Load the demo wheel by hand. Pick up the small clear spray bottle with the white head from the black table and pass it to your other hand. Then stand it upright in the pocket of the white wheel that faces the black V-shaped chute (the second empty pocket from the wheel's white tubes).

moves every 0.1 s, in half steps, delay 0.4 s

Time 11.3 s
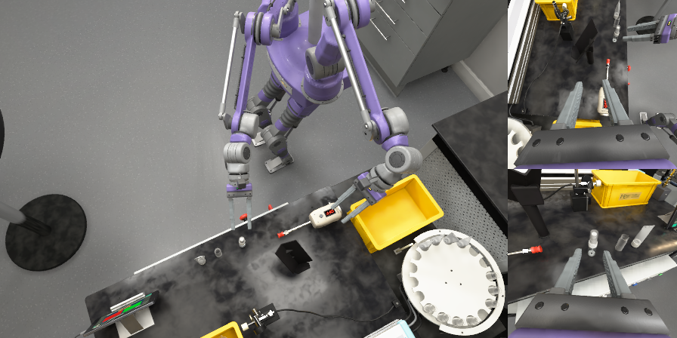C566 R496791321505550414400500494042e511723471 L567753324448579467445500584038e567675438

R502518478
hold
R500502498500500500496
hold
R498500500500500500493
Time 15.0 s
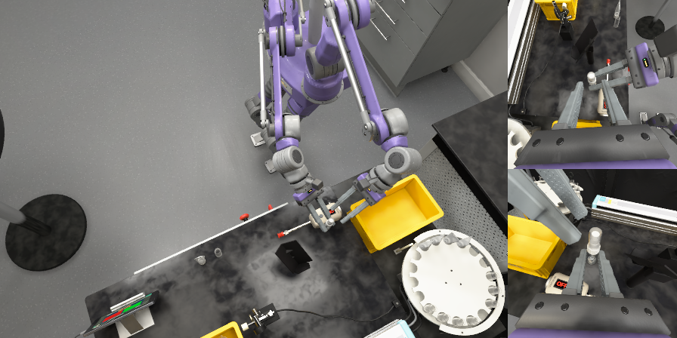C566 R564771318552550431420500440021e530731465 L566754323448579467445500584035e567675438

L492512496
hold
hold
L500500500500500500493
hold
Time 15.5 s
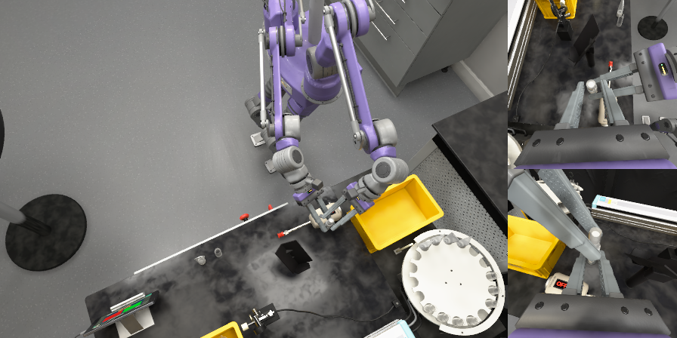C566 R564771318552550431420500440021e530731465 L561762320449579466445500583031e567677433

hold
L500500500500500500493
hold
L500498502500500500493
hold
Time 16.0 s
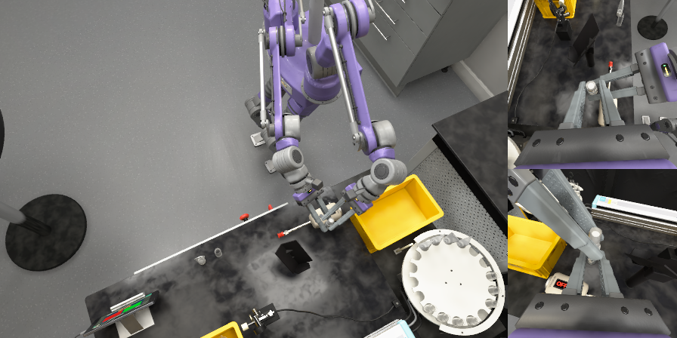C566 R564771318552550431420500440021e530731465 L560763319448579466445500584024e567677433

L500500500
hold
hold
R500500500500500500525
hold
hold
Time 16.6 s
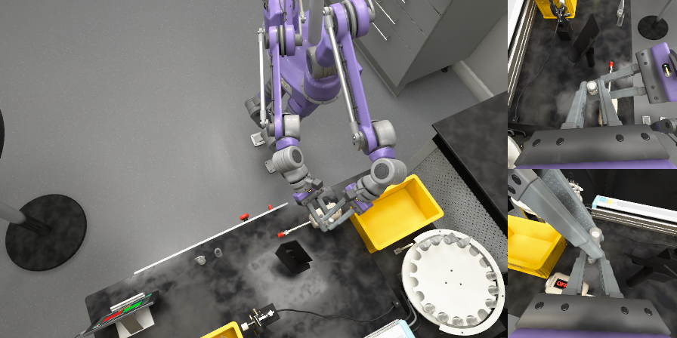C566 R563771318552550431420500440021e530731465 L560763319449579466445500584020e567677433

hold
hold
hold
R496496504 L508496496500498500500
R488490514 L522490486500494500500
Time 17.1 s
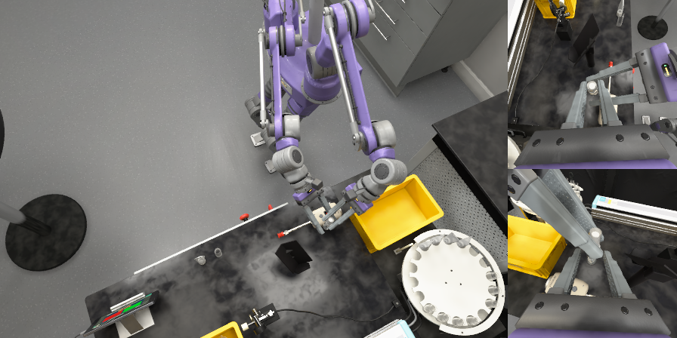C566 R563771318552550431420500440046e530731465 L560763319448579466445500584020e567677433

R478480528 L542486473500488500500
R469468541 L563486463500480500500
R461460551 L583492457500472500500
R457452559 L595498452500468500500
R457452557 L599500452500468500500
R463454551 L601500452500468500500
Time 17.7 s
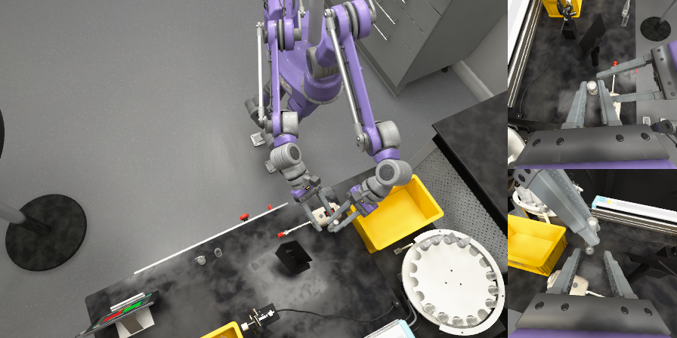C566 R561769321552550431420500440046e528724468 L565761316450579464441500581020e568678432

R469462541 L601502452500468498500
R477474530 L601502452500468498500
R486484518 L601502454500468500500
L599502454498468500500
L591504458498470498500
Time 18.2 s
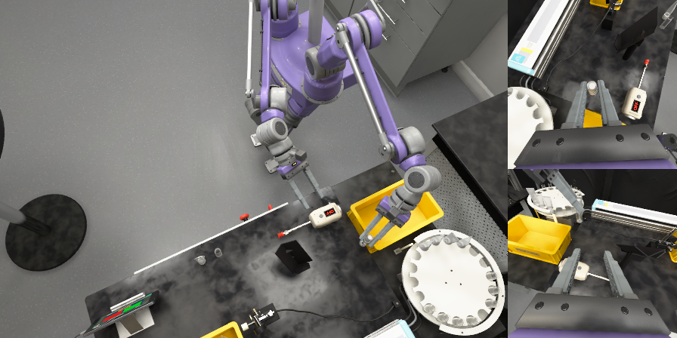C566 R550757336552550431420500440046e522704480 L589760304461579452422499562020e575682425

L577510465500476498500
L558514473500482500500
L540518481500488500500
L524514492
L510506496
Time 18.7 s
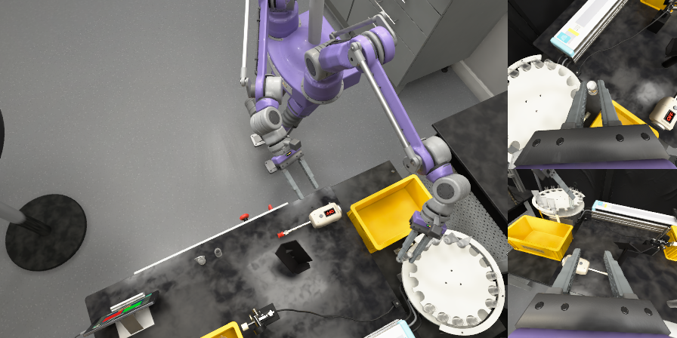C566 R547753340552550431420500440046e520699484 L616761292477579443407500538020e584688417

hold
hold
hold
hold
L500512500
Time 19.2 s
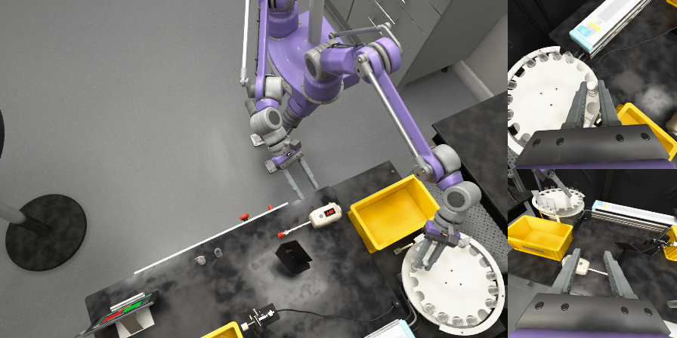C566 R547753340552550431420500440046e520699484 L626764288482579441404500529020e588692413

L500526500
L500530498
L500528498
L502524500
L500520502
L500516500
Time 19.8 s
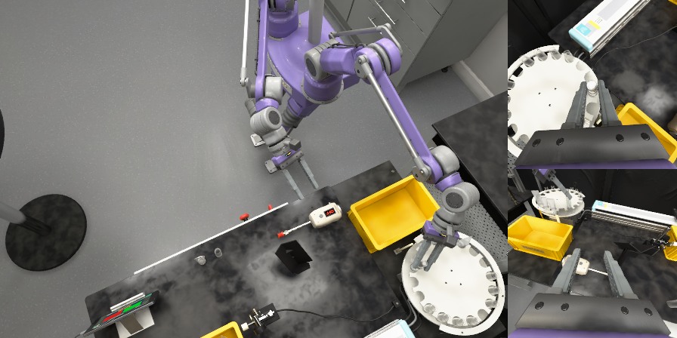C566 R547753340552550431420500440046e520699484 L625767288482579441404500529020e588693412

L500512500
hold
L500502500
hold
hold
